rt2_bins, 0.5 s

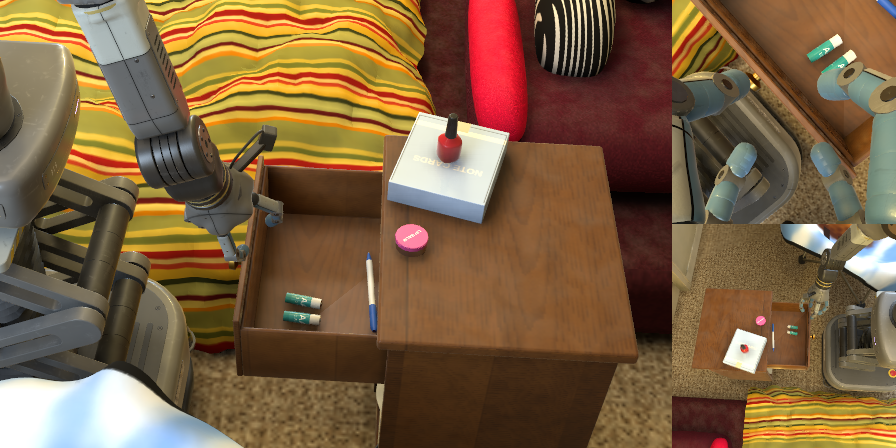R 359 -44 197, 21 42 -88, 6 -90 -42, 55, tips 0 -34 123, 34 0 123, 0 34 123, -35 0 123. Camera 499 -915 1126, -2 69 -73, 100 5 2

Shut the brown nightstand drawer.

0 85 120 57 153 108 137 141 128 128 128 128 128 128 128 128 128 128 128 128
